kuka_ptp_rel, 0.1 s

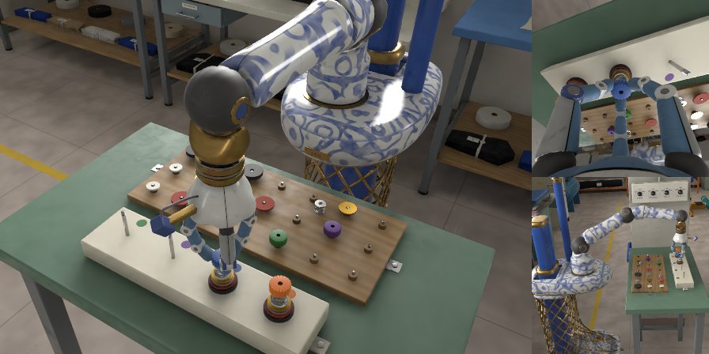R joints -29 62 -53 51 45 83 127, 669 89 976, 0 -1 -100, -73 -69 1, 24, tips 0 -19 146, 18 10 147, -17 10 146. Torso joints 542. Base. Camera 1065 374 1498, -69 -38 -62, -50 87 2

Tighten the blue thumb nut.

PTP_REL {A1 -0.28, A2 0.17, A3 -0.66, A4 0.17, A5 0.54, A6 0.03, A7 6.59}
GRIP(9.8)
SET_thumb({thumb_x 0.0, thumb_y -6.1, thumb_z 4.0})
SET_index({index_x 10.3, index_y 4.8, index_z 6.0})
SET_middle({middle_x -9.6, middle_y 6.1, middle_z 5.8})
